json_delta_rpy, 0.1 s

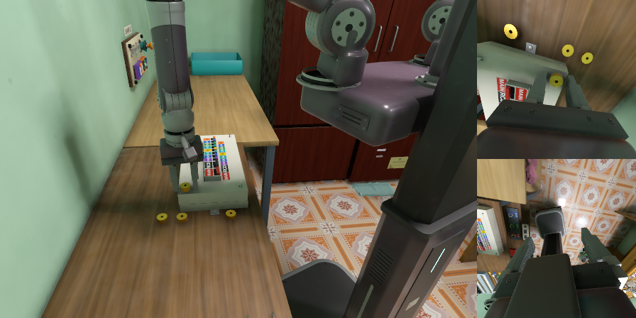R 388 -144 370, 0 0 -100, 0 -100 0, 94. L 194 479 81, -1 -1 -100, 25 97 -1, 38. Base. Camera -372 630 502, 75 -40 -52, -46 -89 2

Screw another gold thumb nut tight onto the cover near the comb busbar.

{}
